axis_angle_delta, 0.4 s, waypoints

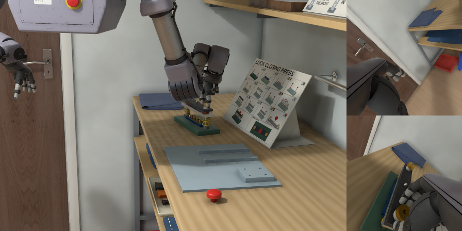R 541 -318 126, -1 -2 -100, 90 43 -2, 34, tips 15 22 124, 23 71 125, 5 71 125, -11 40 66, -27 38 59. L 320 340 175, 0 0 -100, -100 0 0, 96, tips 15 12 123, 26 -105 124, 5 -106 125, -16 -106 122, -40 -102 103. Base. Camera -1298 -578 589, 94 20 -27, 21 -98 1

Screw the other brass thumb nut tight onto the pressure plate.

right position: 0.1 -0.2 0.0; rotation: 0.02 0.02 1.00 50.8; gripper: 3.0; thumb: 0.0 0.3 0.0; index: 0.0 -0.4 0.0; middle: 0.0 -0.3 0.0; ring: 0.0 0.0 -0.1; little: 0.0 0.0 -0.1
left position: 0.0 0.0 0.0; rotation: 0.91 -0.13 0.39 0.1; thumb: 0.0 0.0 0.0
base: 0.0 0.0 0.0
